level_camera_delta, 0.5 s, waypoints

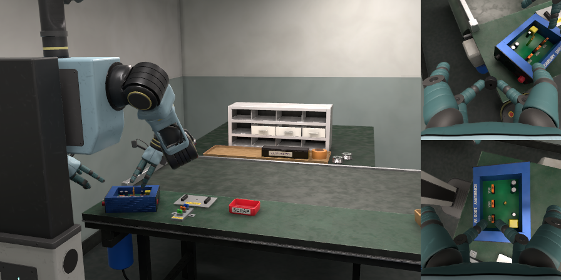R -266 492 1540, -49 86 -13, -1 14 99, 112, tips 19 -92 115, 19 91 116, -19 15 132, -19 -14 131. L -458 491 1560, 49 71 51, 72 0 -69, 112, tips 19 75 127, 19 -75 127, -19 -18 130, -19 18 130. Base. Camera 591, -1 22 98, 100 2 0

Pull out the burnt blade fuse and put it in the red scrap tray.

R501539499499500500500t500500500i500500500m500499500r500500500 L500500500t500500500i500500500m500517493r500483493 B500500500
